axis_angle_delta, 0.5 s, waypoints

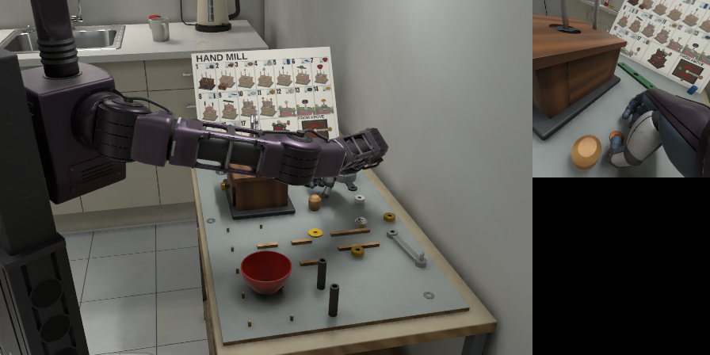R 529 -229 26, -36 16 -92, 40 92 1, 18, tips 14 18 90, 14 61 91, 5 37 62, -8 34 56, -18 33 50. Base. Camera -354 -936 656, 63 63 -46, 70 -71 0

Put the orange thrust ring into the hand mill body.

position: -0.1 -0.6 -2.1; rotation: -0.39 -0.13 -0.91 0.1; gripper: 1.8; thumb: 0.0 0.0 0.0; index: 0.0 0.0 0.0; middle: 0.0 0.0 0.0; ring: 0.0 -0.1 0.0; little: 0.0 0.0 0.0
base: 0.0 0.0 0.0
